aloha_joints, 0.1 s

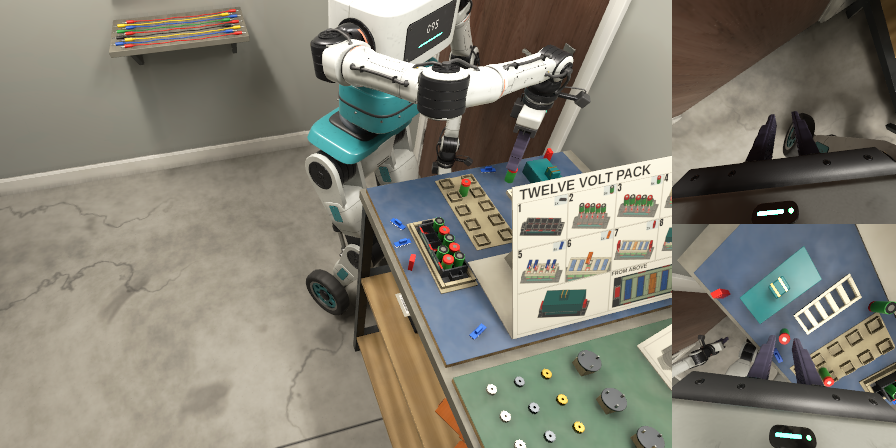R joints 101 12 -99 90 101 -84 65, 439 1 940, 0 -1 -100, 20 -98 1, 32. L joints -1 37 -75 57 -159 23 -87, 110 331 369, 0 0 -100, 57 -82 0, 30. Torso joints 348. Base. Camera 689 -947 1672, -45 50 -74, 74 67 0
[-0.013, 0.640, -1.316, 0.998, -2.779, 0.393, -1.512, 0.23, 1.761, 0.201, -1.720, 1.568, 1.758, -1.468, 1.139, 0.25, 0.348, 0.000, 0.000, 0.000]

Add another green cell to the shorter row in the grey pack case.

[-0.013, 0.641, -1.315, 0.999, -2.780, 0.394, -1.511, 0.23, 1.752, 0.209, -1.722, 1.579, 1.750, -1.457, 1.138, 0.25, 0.347, 0.000, 0.000, 0.000]
